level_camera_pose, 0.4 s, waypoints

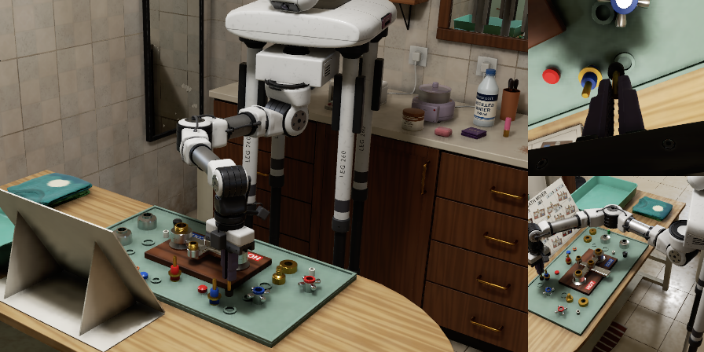R -53 835 1519, 0 100 -1, 71 -1 -70, 7. Base. Camera 935, 1 36 93, 100 -3 0
R487709630500600499571499430007 B500500500

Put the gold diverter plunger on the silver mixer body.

R482697648500600499571499430000
